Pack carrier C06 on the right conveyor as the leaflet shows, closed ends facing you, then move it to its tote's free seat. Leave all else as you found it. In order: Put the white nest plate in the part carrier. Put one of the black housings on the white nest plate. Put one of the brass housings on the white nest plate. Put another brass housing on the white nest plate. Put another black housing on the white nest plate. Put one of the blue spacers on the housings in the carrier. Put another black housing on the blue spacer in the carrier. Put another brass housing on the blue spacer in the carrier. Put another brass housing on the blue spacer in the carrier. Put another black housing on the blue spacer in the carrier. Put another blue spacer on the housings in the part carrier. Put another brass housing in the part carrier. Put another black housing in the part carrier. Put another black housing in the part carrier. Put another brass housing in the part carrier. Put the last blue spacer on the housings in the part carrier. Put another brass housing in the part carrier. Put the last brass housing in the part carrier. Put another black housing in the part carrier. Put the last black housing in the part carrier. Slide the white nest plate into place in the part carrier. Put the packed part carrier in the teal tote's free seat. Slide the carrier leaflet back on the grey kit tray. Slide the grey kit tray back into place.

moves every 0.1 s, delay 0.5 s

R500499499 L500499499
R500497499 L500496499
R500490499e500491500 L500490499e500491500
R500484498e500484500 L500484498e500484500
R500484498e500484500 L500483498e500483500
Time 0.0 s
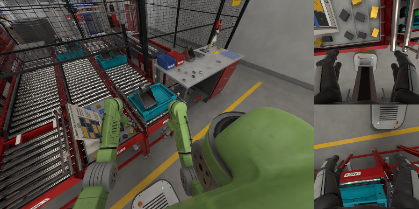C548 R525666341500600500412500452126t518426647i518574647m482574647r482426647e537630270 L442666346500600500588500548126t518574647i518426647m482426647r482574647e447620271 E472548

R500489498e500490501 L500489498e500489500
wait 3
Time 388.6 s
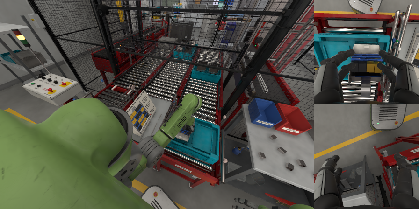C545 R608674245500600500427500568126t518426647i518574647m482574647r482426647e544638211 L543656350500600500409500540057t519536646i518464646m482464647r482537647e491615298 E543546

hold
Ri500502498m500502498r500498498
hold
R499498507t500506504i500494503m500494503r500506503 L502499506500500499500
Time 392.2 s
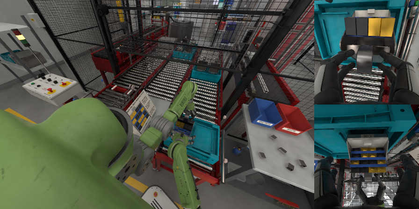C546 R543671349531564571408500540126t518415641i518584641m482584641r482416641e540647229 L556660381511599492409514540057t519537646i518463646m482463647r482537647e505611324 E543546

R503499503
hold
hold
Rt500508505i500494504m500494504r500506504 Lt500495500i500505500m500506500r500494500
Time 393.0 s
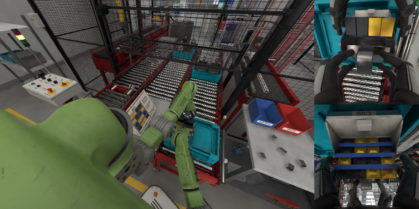C546 R549673364531563571408500540126t518415641i518584641m482584641r482416641e539643243 L556660381511599491409514540057t519537646i518463646m482463647r482537647e505611324 E543546

Rt500490497i500488501m500488501r500501501 Lt500495500i500502500m500505500r500495500
Rt500497499i500491503m500491503r500510503 Lt500492497i500513496m500514495r500487495
Rt500512504i500475505m500475505r500528506 Lt500483492i500527488m500528487r500474488
Rt500526507i500459504m500459504r500547505 Lt500476488i500538481m500538480r500465481
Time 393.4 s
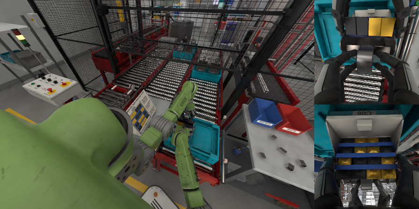C546 R549673364531563571408500540126t518428646i518574646m482574646r482426646e539643243 L556661381511599491409514540037t519526646i518473646m482473647r482527647e505611324 E543546

Rt500526506i500454502m500454502r500551504 Lt500477489i500536482r500467483
Ri500453501m500454501
Rt500522505m500453501r500550503 Lt500478490
hold
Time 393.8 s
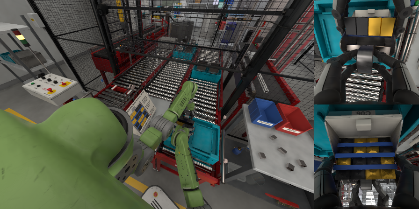C546 R549673364531563571408500540126t518422644i518567646m482567646r482426645e539643243 L556660380511599491409514540030t519521647i518475647m482476647r482522647e505611323 E543546

Ri500454501
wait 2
R500496498 L499495498
R500493498 L499493498
R500489498 L500489499
R500485498m500454501 L500484499
R500480498 L499480498
R500477498 L499476497
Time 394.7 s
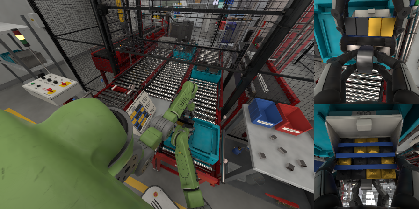C546 R549673364531563571408500540123t518428646i518567647m482566647r482429646e539643243 L556661380511599491409514540028t519520646i518477646m482477647r482521646e505611323 E543546

R499477497 L499475497
R500474496 L500470497
R507476494 L507471494
R516479491 L516475492
